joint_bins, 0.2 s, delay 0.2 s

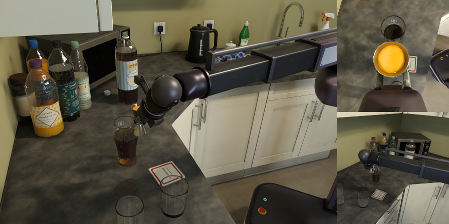R joints -60 207 207 -39 -88 89, 603 721 211, 56 -29 -78, -47 -88 -1, 23. Torso joints 773. Camera 237 1314 648, 37 -79 -50, -90 -44 3

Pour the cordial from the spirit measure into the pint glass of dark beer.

128 128 128 128 128 128 0 128
